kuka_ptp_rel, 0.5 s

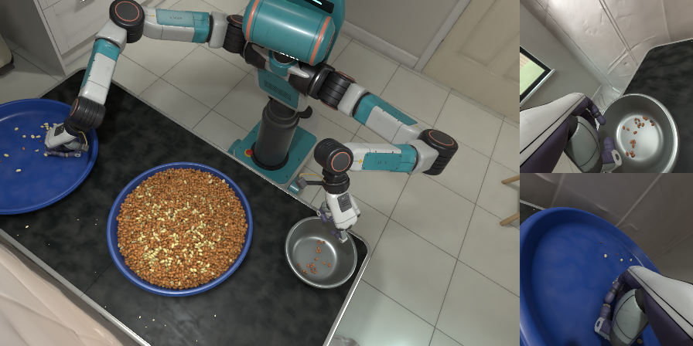R joints 126 48 -119 80 67 -73 90, 723 -390 707, 0 0 -100, 62 -79 0, 0, tips 17 35 104, 19 55 103, 7 35 84, -9 31 76, -18 32 68. L joints 148 72 -110 120 72 -109 101, 520 388 850, 0 0 -100, -45 -89 0, 9, tips 17 -28 104, 18 -67 105, 7 -36 87, -9 -32 78, -19 -32 70. Torso joints 115. Camera 990 326 1711, -49 -17 -85, -54 83 14

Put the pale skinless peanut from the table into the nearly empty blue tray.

R: PTP_REL {A1 5.82, A2 -0.29, A3 0.74, A4 -0.77, A5 3.70, A6 -4.28, A7 -4.40}
R: GRIP(9.3)
R: SET_thumb({thumb_x -0.1, thumb_y -4.8, thumb_z 0.1})
R: SET_index({index_x -1.2, index_y 6.7, index_z 1.4})
R: SET_middle({middle_x 0.0, middle_y 0.2, middle_z 2.2})
R: SET_little({little_x -0.6, little_y -0.2, little_z 1.2})
L: PTP_REL {A1 0.14, A2 -0.02, A3 0.10, A4 -0.01, A5 0.08, A6 -0.13, A7 -0.05}
L: GRIP(9.2)
SET_torso({t1 -0.9})
